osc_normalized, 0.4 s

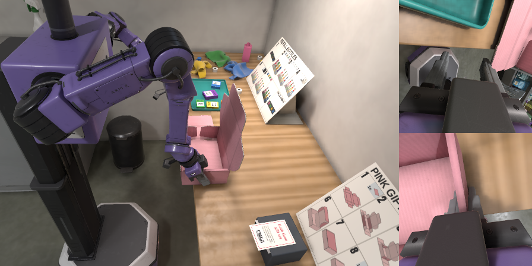R 455 -115 873, 49 1 -87, 3 -100 0, 13. L 369 300 826, 27 -61 -75, 4 -77 64, 58. Base. Camera 341 -711 1632, 10 74 -66, 100 -6 7

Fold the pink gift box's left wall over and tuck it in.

[0.000, 0.000, 0.000, 0.000, 0.000, 0.000, 0.92, 0.052, -0.145, 0.338, 0.095, 0.001, 0.007, -0.28, 0.000, 0.000, 0.000]
